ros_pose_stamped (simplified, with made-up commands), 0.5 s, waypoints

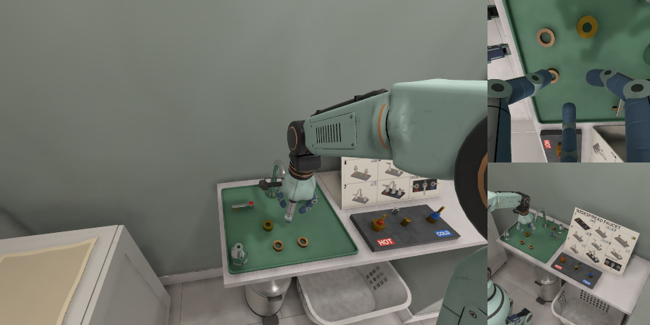R 400 1 126, 0 0 -100, 84 -55 0, 45, tips 0 -30 147, 27 15 147, -26 16 147. Base. Camera 59 197 604, 77 -12 -63, -16 -99 0
pose: {position: {x: 0.3996, y: 0.0008, z: 0.1262}, orientation: {x: 0.879, y: 0.477, z: -0.001, w: 0.002}}
gripper: {position: 0.0455}
thumb: {thumb_x: 0.0000, thumb_y: -0.0305, thumb_z: 0.1469}
index: {index_x: 0.0267, index_y: 0.0155, index_z: 0.1467}
middle: {middle_x: -0.0264, middle_y: 0.0159, middle_z: 0.1466}
base: {forward: 0.0000, left: 0.0000, turn_left: 0.000}

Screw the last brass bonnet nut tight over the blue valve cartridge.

pose: {position: {x: 0.4336, y: 0.0446, z: 0.0807}, orientation: {x: 0.880, y: 0.475, z: 0.002, w: -0.001}}
index: {index_x: 0.0273, index_y: 0.0148, index_z: 0.1459}
middle: {middle_x: -0.0268, middle_y: 0.0160, middle_z: 0.1461}
base: {forward: 0.0000, left: 0.0001, turn_left: 0.000}
